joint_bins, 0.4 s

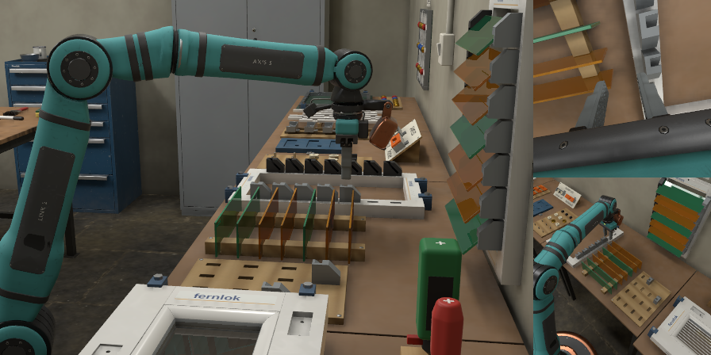R joints -4 12 85 0 83 20, 782 46 113, 0 0 -100, 29 96 0, 38. Base. Camera 393 -1343 483, 14 96 -26, 99 -15 -1

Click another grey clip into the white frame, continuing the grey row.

153 114 146 127 125 104 88 128 128 128
